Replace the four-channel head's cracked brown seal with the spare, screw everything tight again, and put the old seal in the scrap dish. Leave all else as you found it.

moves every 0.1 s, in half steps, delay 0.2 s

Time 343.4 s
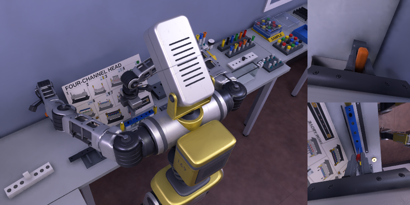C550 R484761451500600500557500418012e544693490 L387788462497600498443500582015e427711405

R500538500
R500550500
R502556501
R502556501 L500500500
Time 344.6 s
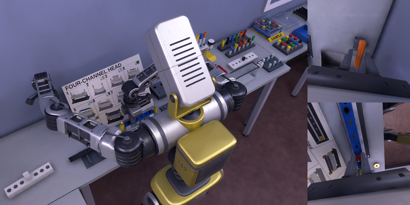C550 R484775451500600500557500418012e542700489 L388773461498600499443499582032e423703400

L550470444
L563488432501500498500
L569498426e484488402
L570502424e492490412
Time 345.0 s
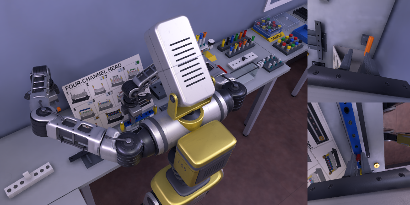C550 R484775451500600500557500418012e543700489 L395759453499600500443500582032e417693385

L570504424
L572506425498500499503
L579514437
L585524453
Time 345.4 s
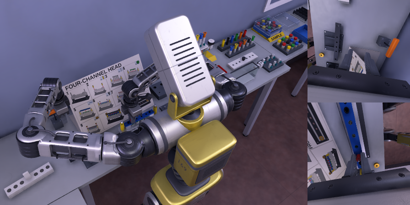C550 R484775451500600500557500418012e542700489 L411758436499600501443499582032e414691365

L581542473
L572558490
L549576499e497514527
L523590501499500497503
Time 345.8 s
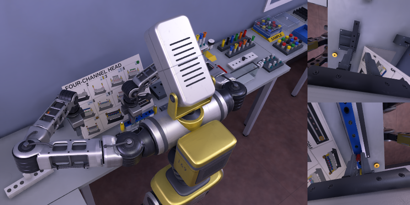C550 R484775451500600500557500418012e542700489 L428764425499600500443499582035e414694356

L507590500
L500578500
L499554502
L499532502
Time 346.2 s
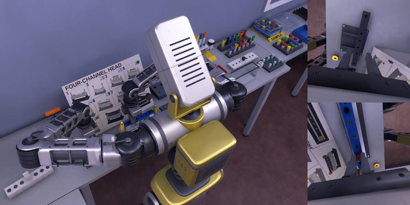C550 R484775451500600500557500418012e543700489 L436782424500600500443500582038e414699362

L497516501
hold
hold
hold
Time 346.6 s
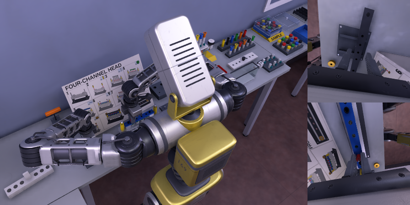C550 R484775451500600500557500418012e543700489 L436790424500600500443500582038e414702364

hold
hold
L498500503
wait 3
R499516502500500500515
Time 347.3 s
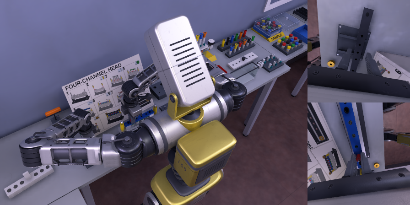C550 R484775451500600500557500418012e543700489 L435790425500600500443500582038e414702364

hold
hold
hold
R501494498
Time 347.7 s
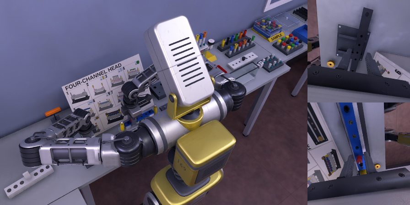C550 R484777452500600500557500418027e542701489 L435790425500600500443500582038e414702364

R500484500
R502466501
R502444501
R503436507
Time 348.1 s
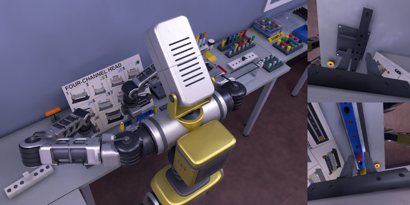C550 R484775452500600500557500418027e543701489 L435790425500600500443500582038e414702364

R509446518
R522466539
R535490560
R543508575
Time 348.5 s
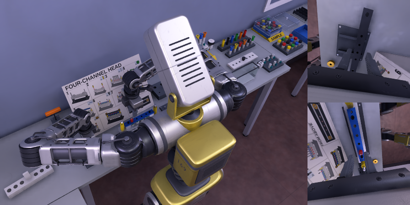C550 R486762455500600500557500418027e546694491 L435790425500600500443500582038e414702364

R550514584
R551516590
R551516590
R551516590
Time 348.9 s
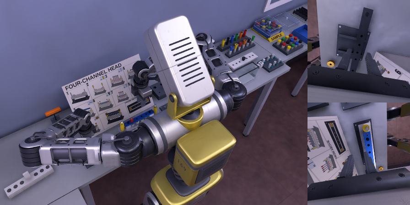C550 R498764474500600500557500418027e564694498 L435790425500600500443500582038e414702364

R551516590
R551514590
R549514588e554498502
R549516588
